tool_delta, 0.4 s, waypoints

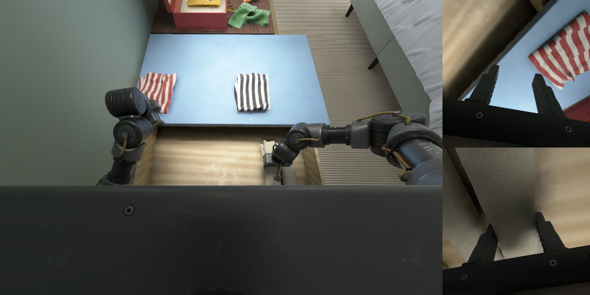R 237 819 269, 0 100 7, -100 0 0, 51. L -241 575 386, 4 91 41, -51 -34 79, 50. Base. Head 0 66. Camera 1488, 0 91 41, 100 0 0

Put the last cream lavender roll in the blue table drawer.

R500510511500500500498 L500500500 B500500500
